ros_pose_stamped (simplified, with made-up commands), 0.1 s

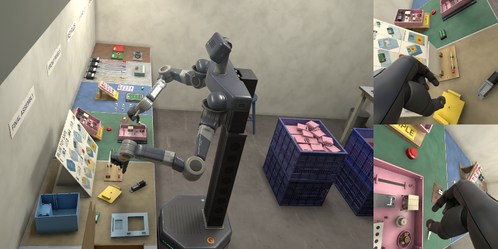R 458 -291 83, -21 -32 -92, 84 -54 -1, 8, tips 15 31 124, 15 63 126, 6 44 74, -10 41 66, -21 39 60. L 509 285 162, 1 0 -100, -35 94 0, 11, tips 15 -28 124, 15 -66 125, 7 -43 74, -10 -40 66, -21 -39 60. Base. Camera 459 1558 1255, -16 -83 -53, -99 10 13
right_pose: {position: {x: 0.4584, y: -0.2907, z: 0.0826}, orientation: {x: 0.862, y: 0.469, z: -0.173, w: 0.090}}
right_gripper: {position: 0.0077}
right_thumb: {thumb_x: 0.0149, thumb_y: 0.0308, thumb_z: 0.1244}
right_index: {index_x: 0.0151, index_y: 0.0632, index_z: 0.1257}
right_middle: {middle_x: 0.0064, middle_y: 0.0436, middle_z: 0.0740}
right_ring: {ring_x: -0.0100, ring_y: 0.0405, ring_z: 0.0663}
right_little: {little_x: -0.0215, little_y: 0.0395, little_z: 0.0596}
left_pose: {position: {x: 0.5087, y: 0.2853, z: 0.1620}, orientation: {x: -0.175, y: 0.985, z: 0.001, w: 0.003}}
left_gripper: {position: 0.0114}
left_thumb: {thumb_x: 0.0146, thumb_y: -0.0282, thumb_z: 0.1242}
left_index: {index_x: 0.0151, index_y: -0.0658, index_z: 0.1254}
left_middle: {middle_x: 0.0067, middle_y: -0.0432, middle_z: 0.0738}
left_ring: {ring_x: -0.0101, ring_y: -0.0399, ring_z: 0.0661}
left_little: {little_x: -0.0210, little_y: -0.0389, little_z: 0.0598}
base: {forward: 0.0000, left: 0.0000, turn_left: 0.000}

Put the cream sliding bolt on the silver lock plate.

right_pose: {position: {x: 0.4823, y: -0.2999, z: 0.0849}, orientation: {x: 0.775, y: 0.606, z: -0.140, w: 0.107}}
right_thumb: {thumb_x: 0.0148, thumb_y: 0.0309, thumb_z: 0.1244}
right_index: {index_x: 0.0149, index_y: 0.0630, index_z: 0.1256}
right_middle: {middle_x: 0.0063, middle_y: 0.0437, middle_z: 0.0742}
right_ring: {ring_x: -0.0101, ring_y: 0.0407, ring_z: 0.0657}
right_little: {little_x: -0.0212, little_y: 0.0395, little_z: 0.0598}
left_pose: {position: {x: 0.5087, y: 0.2851, z: 0.1618}, orientation: {x: -0.175, y: 0.985, z: 0.000, w: 0.003}}
left_gripper: {position: 0.0113}
left_thumb: {thumb_x: 0.0152, thumb_y: -0.0283, thumb_z: 0.1241}
left_index: {index_x: 0.0150, index_y: -0.0657, index_z: 0.1254}
left_middle: {middle_x: 0.0066, middle_y: -0.0432, middle_z: 0.0736}
left_little: {little_x: -0.0206, little_y: -0.0389, little_z: 0.0600}
base: {forward: 0.0000, left: -0.0002, turn_left: 0.000}
